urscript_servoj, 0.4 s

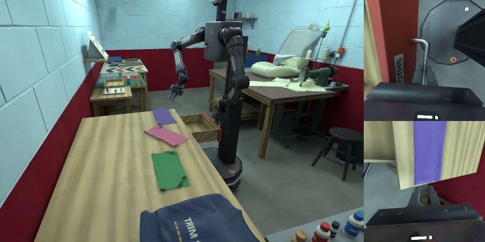R joints 64 44 -125 110 -2 -56 21, 409 -135 895, 57 6 -82, 82 9 57, 22. L joints -3 30 -100 80 36 -48 -19, 82 101 703, 26 0 -96, -96 0 -26, 12. Torso joints 911. Base. Camera 788 1480 1463, -26 -87 -42, -96 29 0
servoj([1.1089, 0.7659, -2.1793, 1.9173, -0.0389, -0.9822, 0.3732]) # right
rq_move(204) # right
servoj([-0.0487, 0.5185, -1.7514, 1.3944, 0.6229, -0.8302, -0.3235]) # left
rq_move(228) # left
set_torso([0.911])
set_base([0.000, 0.000, 0.0000])

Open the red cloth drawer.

servoj([1.1096, 0.7669, -2.1798, 1.9194, -0.0385, -0.9833, 0.3727]) # right
servoj([-0.0661, 0.5174, -1.7476, 1.3896, 0.5897, -0.8340, -0.3178]) # left
rq_move(255) # left
set_base([0.000, 0.000, -0.0001])
